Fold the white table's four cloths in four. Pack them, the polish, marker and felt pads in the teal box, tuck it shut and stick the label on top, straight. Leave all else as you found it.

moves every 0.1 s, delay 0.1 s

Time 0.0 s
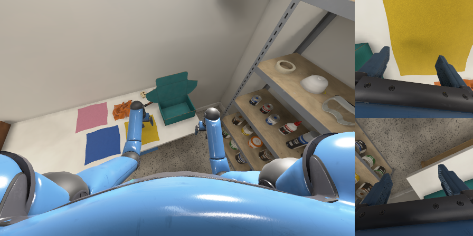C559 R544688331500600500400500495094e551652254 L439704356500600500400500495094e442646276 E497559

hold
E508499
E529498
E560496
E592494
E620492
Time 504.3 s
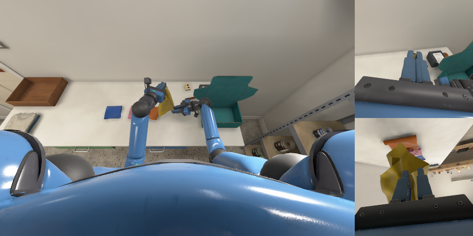C563 R491678356416553513485500401017e550648269 L481625367535531589593500463005e446651249 E500563

hold
R500500500500500500495
R500500500500500500492
hold
hold
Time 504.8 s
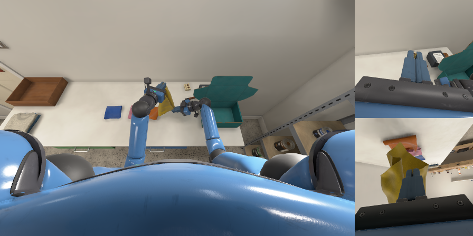C563 R491678355416553513485500401002e550648269 L481625367535531589593500463005e446651249 E500563

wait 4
R508497503502500496500 L498501501499500500500
R516494506504500492500 L496502501498500501500
R519493507504499490500 L495503502498500501500
R519492507504499490500 L495503502
R518491507504500491500 L496504502498500501500
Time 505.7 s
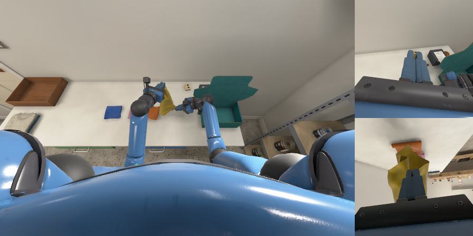C563 R498676358423562515486507401002e550648270 L480627368535533588593500463005e446651250 E500563

R517490506505500491500 L496506502
R516489506505499490500 L495506502498500500500
R515488507504499490500 L495506502498500500500
R515488507504500490500 L496506503498499501500
R515488508505500490500 L496507503
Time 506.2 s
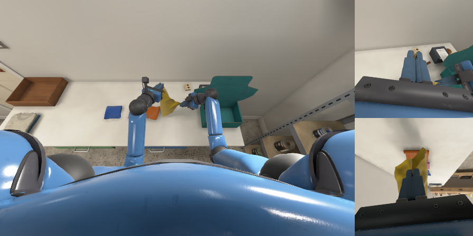C563 R508669362437575521489518402002e551647273 L477630369534537587593500463005e446651251 E500563

R515486508506501489500 L496507502498501501500
R516485508507503487500 L495508502497501501500
R515485508508504485500 L495510503497501502500
R514484509509503485500 L496512503496501502500
R514482509508503486500 L496512503496501501500
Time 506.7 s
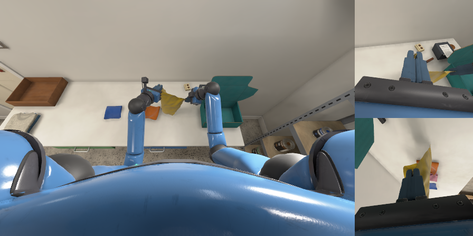C563 R516662366456584532491532406002e550646275 L475635371534541584593501462005e446651252 E500563

R514481509508503486500 L496513503497501501500
R514479509509504486500 L496515503497501502500
R514478509508504486500 L496515504496500502500
R514478509508503485500 L495515504496500501500
R513479508508503486500 L495515503497501501500
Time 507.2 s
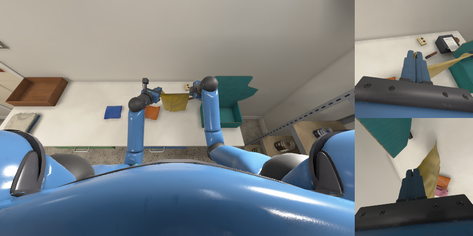C563 R524650371484586549497549413002e546645278 L473644373535549580592500461005e446651254 E500563

R509486505505503491500 L496509502
L496503500
hold
hold
hold
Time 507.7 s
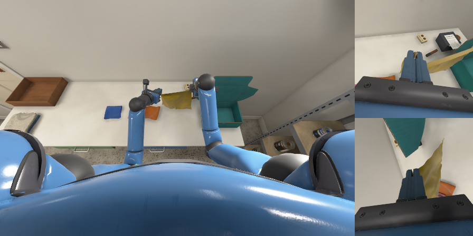C563 R525646373491585553500553415002e545644279 L473646373535549580592499460005e446651254 E500563

hold
hold
hold
hold
hold
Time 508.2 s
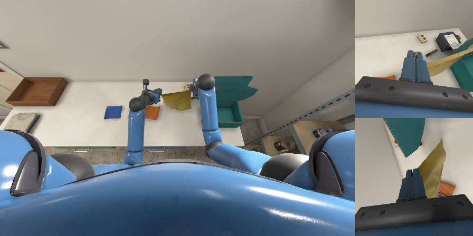C563 R525646372491585553500553415002e545644279 L473646373535549580592499460005e446651254 E500563

hold
hold
hold
hold
hold
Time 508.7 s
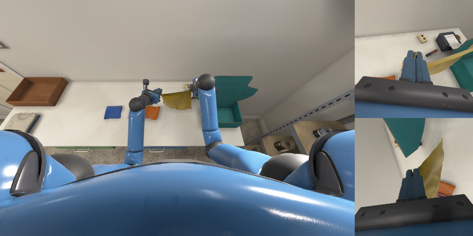C563 R525646372491585553500553415002e545644279 L473646373535549580592499460005e446651254 E500563

hold
hold
hold
hold
hold
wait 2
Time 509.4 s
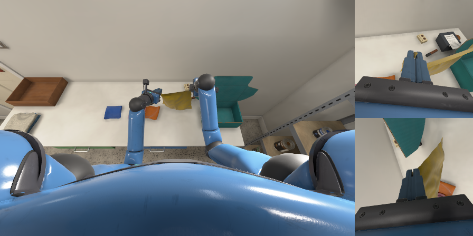C563 R525646372491585553500553415002e545644279 L473646373535549580592499460005e446651254 E500563

hold
hold
R504505503 L497505501499500502500
R504510505499501500500 L499510503
R504513504498501500500 L500512503499500502500
R503514503 L500513502498500502500
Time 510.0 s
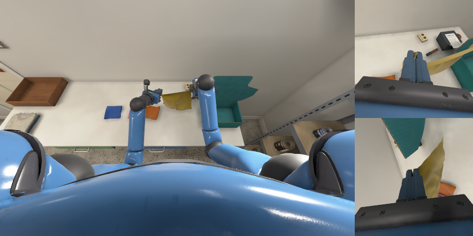C563 R525648374491585552500552415002e545644279 L473648374535550579592499460005e446651255 E500563

R502515502499500500500 L500514500
R502515500498500500500 L499514499499500502500
R502516496 L498515496498500502500
R502517493 L498516493
R502518488499501500500 L498518488498500501500
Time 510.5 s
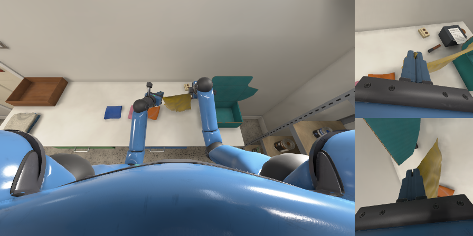C563 R525656374491586550500550413002e546645277 L474656374534554577592500460005e446651254 E500563

R502519483 L498519483498501501500
R502520479499500500500 L498519478498501502500
R502521476 L497520474498501502500
R502522473 L497521472498501502500
R502522471499501500500 L497522471498501502500
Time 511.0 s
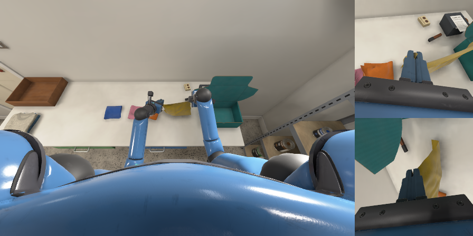C563 R525666364491587549500549413002e548649265 L474667365534557575591500459005e444651243 E500563

R502523471 L498522471498501502500
R502523471 L498522471497501502500
R502524472499500500500 L497523471
R502523474 L497523473498501502500
R503524474 L497524474497501502500
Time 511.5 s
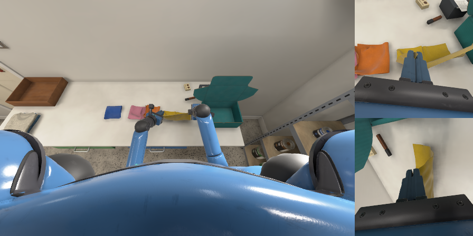C563 R525678349491587548500548412002e552651248 L474679350534560572590500457005e442649229 E500563

R503525474498501500500 L497524474497501502500
R502527474 L497526474498501502500
R502529474 L497527473498501502500
R503529473 L497528472497501502500
R503528473499500500500 L497527473497501502500
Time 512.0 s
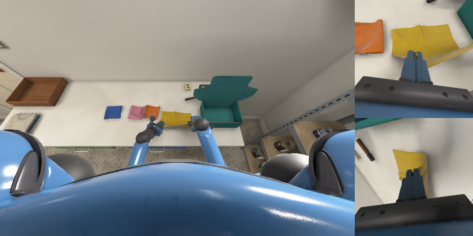C563 R525692336491588546499546411002e557650234 L473692336534564569590500456005e440646217 E500563

R503527474498500499500 L498526474497501502500
R503525476498501499500 L498524476497502503500
R503521480 L497520479
R503518482499501500500 L497517482498501502500
R503515485 L497514485498501502500
